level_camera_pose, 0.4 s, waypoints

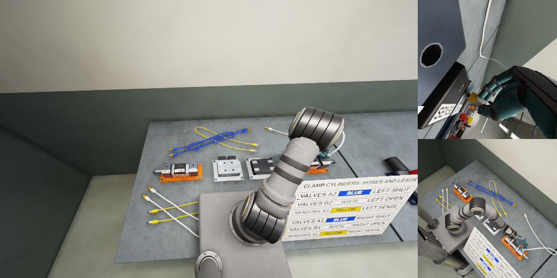R 577 599 340, 82 40 -41, 45 -1 89, 9, tips 7 28 104, 18 48 103, 6 52 106. Base. Camera 1542, 0 81 59, 100 0 0
R644650335582540459545499589009t500500500i500500500m500500500 B500500500

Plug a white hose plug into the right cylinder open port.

R645649335582541459545500589026t506492501i502511502m499506499
